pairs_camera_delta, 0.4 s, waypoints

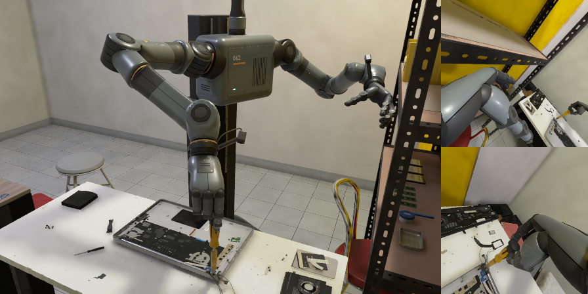R -16 154 713, -1 95 31, 7 31 -95, 6, tips 16 30 123, 25 61 126, 6 45 63, -14 43 56. L 447 -115 1041, -77 55 -34, -60 -42 68, 96, tips 17 13 122, 29 -106 124, 6 -107 125, -18 -107 121. Camera 582, 1 -92 -38

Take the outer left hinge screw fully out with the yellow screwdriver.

R: position x=+1 y=+3 z=-2 rotation rx=+0.4 ry=-17.3 rz=-7.6 grip=-6 thumb thumb_x=+4 thumb_y=+16 thumb_z=-4 index index_x=-2 index_y=-19 index_z=-8 middle middle_x=+0 middle_y=+0 middle_z=+1 ring ring_x=+0 ring_y=+0 ring_z=+0 | L: position x=+0 y=+1 z=-1 rotation rx=+0.1 ry=+0.0 rz=+0.0
